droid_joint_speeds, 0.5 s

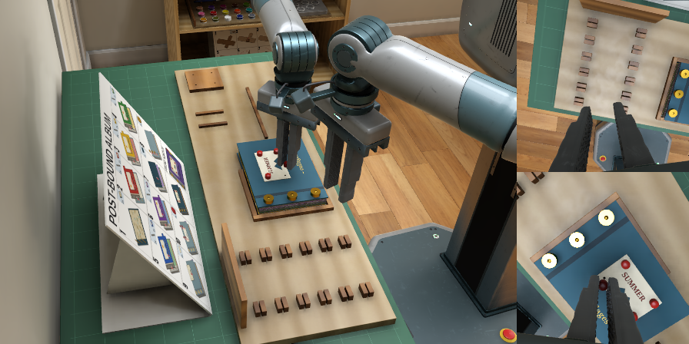R joints 79 14 -86 96 -101 92 42, 572 22 94, 0 0 -100, 64 -76 0, 11. L joints 99 49 -91 106 -83 94 -107, 584 273 245, 0 0 -100, 25 -97 0, 29. Torso joints 753. Base. Camera 959 926 924, -25 -71 -66, -95 31 3

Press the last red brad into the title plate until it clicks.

[0.00, 0.01, 0.00, 0.01, 0.00, 0.00, 0.00, 1.00, 0.00, 0.00, 0.00, 0.00, 0.00, 0.00, 0.00, 0.78, 0.000, 0.000, 0.000, 0.000]
